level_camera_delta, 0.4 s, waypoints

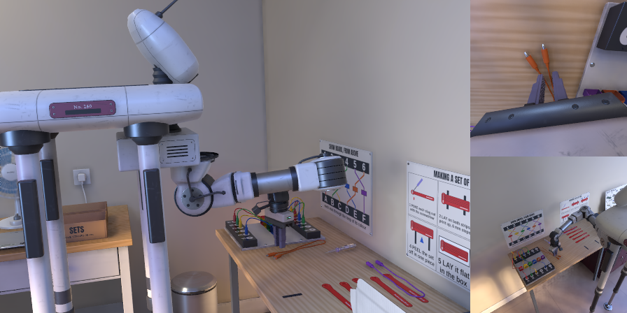R 131 568 1593, 0 100 1, -52 -1 85, 17. Base. Camera 608, -1 16 99, 100 5 0

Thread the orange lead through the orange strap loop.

R485531493500503500499 B500500500
